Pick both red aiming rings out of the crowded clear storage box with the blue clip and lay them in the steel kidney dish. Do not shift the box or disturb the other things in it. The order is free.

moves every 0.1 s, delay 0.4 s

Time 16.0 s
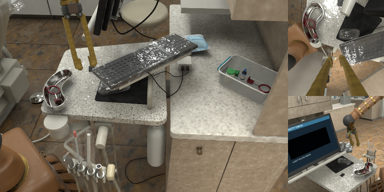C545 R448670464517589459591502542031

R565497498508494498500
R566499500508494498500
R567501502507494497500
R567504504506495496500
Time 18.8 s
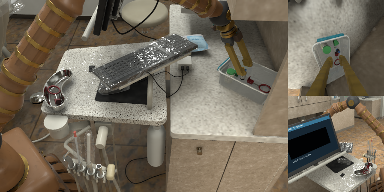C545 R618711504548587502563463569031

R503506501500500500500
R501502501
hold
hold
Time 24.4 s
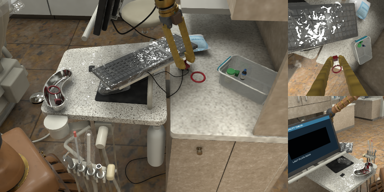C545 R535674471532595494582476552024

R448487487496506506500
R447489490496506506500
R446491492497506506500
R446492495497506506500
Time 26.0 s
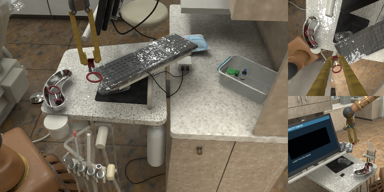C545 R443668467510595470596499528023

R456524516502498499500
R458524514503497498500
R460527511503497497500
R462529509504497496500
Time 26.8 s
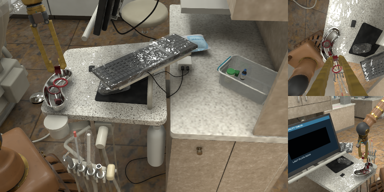C545 R405689479521593471593489535023

R497517501501500501500
R499510501
R500506500
hold
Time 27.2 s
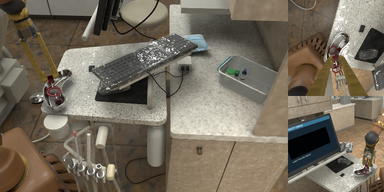C545 R397703480526594476591485537023

hold
hold
R503503500500502500500
R506507499500505500500
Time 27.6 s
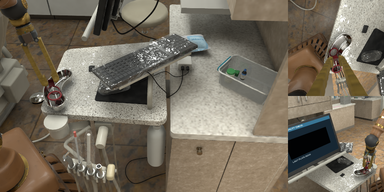C545 R397706480525594476592485537023

R505511499500505500500
R502514499
R501513500
R500509501500500500510
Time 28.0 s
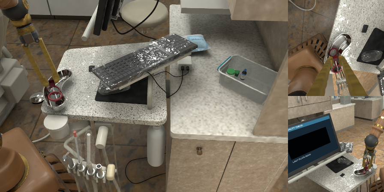C545 R398707480524594475593485534023

R500504500500500500507
R500501500
hold
hold
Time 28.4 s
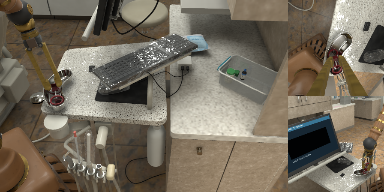C545 R399713480524594474594485532023

hold
hold
hold
R499488501
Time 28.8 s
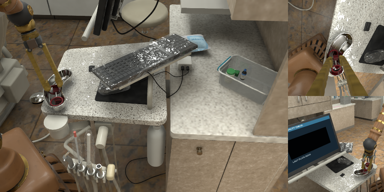C545 R399713480524594475594485532031

R497475503500500500516
R498463502
R500455500500500500532
R500452500
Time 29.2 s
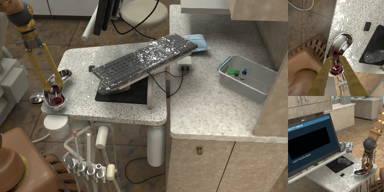C545 R399711480524594475594485532031

R500456500499500500532
R500466500
R500477500
R500488500
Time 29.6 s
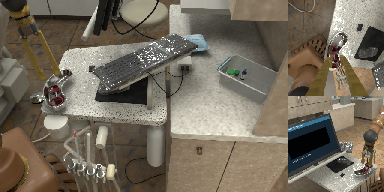C545 R398693481524594476593485532046

hold
hold
hold
hold
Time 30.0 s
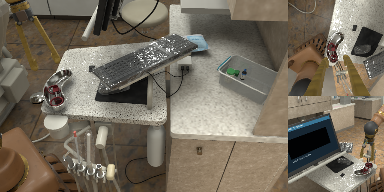C545 R398682481524594475593485532070

hold
hold
hold
hold
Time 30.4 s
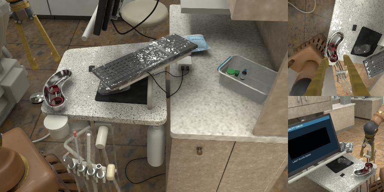C545 R398682481524594475593485532070

hold
hold
hold
hold
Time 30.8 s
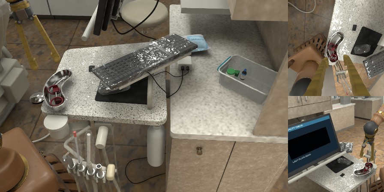C545 R398682481524594475593485532070

hold
hold
hold
hold
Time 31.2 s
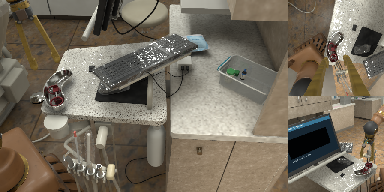C545 R398682481524594475593485532070

hold
hold
hold
hold
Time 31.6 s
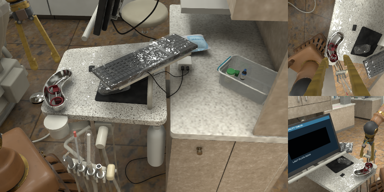C545 R398682481524594475593485532070

done
